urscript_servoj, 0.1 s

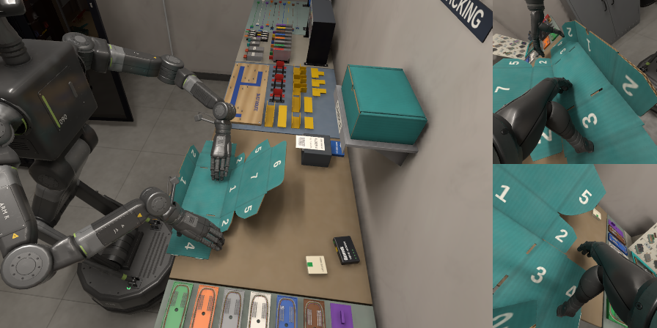R joints 41 44 -57 103 27 -68 55, 500 -215 877, 0 0 -100, 100 -3 0, 96, tips 15 -22 117, 21 115 118, 4 116 120, -13 117 116, -28 113 96. L joints 61 34 -76 70 104 -59 -68, 495 119 859, 1 -2 -100, 0 100 -2, 96, tips 17 22 117, 21 -116 119, 4 -116 120, -12 -116 116, -28 -113 96. Torso joints 370. Base. Camera 685 -681 1733, -7 69 -72, 99 12 2
servoj([0.7162, 0.7749, -0.9977, 1.7925, 0.4781, -1.1903, 0.9524]) # right
rq_move(0) # right
set_thumb([0.015, -0.022, 0.117]) # right
set_index([0.021, 0.115, 0.118]) # right
set_middle([0.004, 0.116, 0.120]) # right
set_ring([-0.013, 0.117, 0.116]) # right
set_little([-0.028, 0.113, 0.096]) # right
servoj([1.0615, 0.5854, -1.3338, 1.2303, 1.8096, -1.0319, -1.1790]) # left
rq_move(0) # left
set_thumb([0.017, 0.022, 0.117]) # left
set_index([0.021, -0.116, 0.119]) # left
set_middle([0.004, -0.116, 0.120]) # left
set_ring([-0.012, -0.116, 0.116]) # left
set_little([-0.028, -0.113, 0.096]) # left
set_torso([0.370])
set_base([0.000, 0.000, 0.0000])

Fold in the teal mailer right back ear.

servoj([0.7600, 0.6992, -1.0122, 1.6984, 0.4810, -1.1890, 0.9231]) # right
set_thumb([0.015, -0.023, 0.117]) # right
set_index([0.021, 0.116, 0.119]) # right
set_ring([-0.012, 0.117, 0.116]) # right
set_little([-0.028, 0.114, 0.096]) # right
servoj([1.0536, 0.5678, -1.3530, 1.2058, 1.7939, -1.0359, -1.1806]) # left
set_thumb([0.017, 0.016, 0.119]) # left
set_middle([0.003, -0.113, 0.123]) # left
